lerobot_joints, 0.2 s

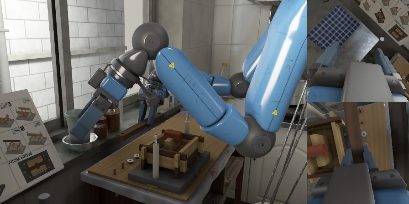R joints -14 23 85 26 -99 -67, 559 7 165, 3 45 -89, 100 -5 1, 29. L joints 31 8 131 -1 -99 0, 476 465 305, 55 34 -76, 53 -85 0, 94. Torso joints 770. Base. Camera 97 915 496, 41 -88 -24, -90 -43 1
{"right_j1.pos": -13.7, "right_j2.pos": 23.1, "right_j3.pos": 85.2, "right_j4.pos": 26.1, "right_j5.pos": -98.9, "right_j6.pos": -67.3, "right_grip.pos": 31, "left_j1.pos": 31.1, "left_j2.pos": 7.9, "left_j3.pos": 130.9, "left_j4.pos": -0.7, "left_j5.pos": -98.6, "left_j6.pos": 0.1, "left_grip.pos": 100, "t1.pos": 770.1, "forward.pos": 0.0, "left.pos": 0.0, "turn_left.pos": 0.0}

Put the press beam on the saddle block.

{"right_j1.pos": -15.2, "right_j2.pos": 18.3, "right_j3.pos": 98.7, "right_j4.pos": 27.0, "right_j5.pos": -106.4, "right_j6.pos": -62.1, "right_grip.pos": 0, "left_j1.pos": 31.1, "left_j2.pos": 7.8, "left_j3.pos": 131.0, "left_j4.pos": -0.7, "left_j5.pos": -98.6, "left_j6.pos": 0.1, "left_grip.pos": 100, "t1.pos": 770.1, "forward.pos": 0.1, "left.pos": 0.1, "turn_left.pos": 0.0}
